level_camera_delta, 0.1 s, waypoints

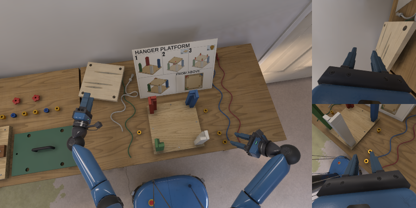R 367 952 161, -58 72 38, 54 0 84, 36. L -331 910 355, 13 4 99, 0 100 -4, 44. Base. Camera 1940, -1 94 33, 100 1 0

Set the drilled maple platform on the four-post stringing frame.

R499521500499500499500 L499522500500501501500 B500501500
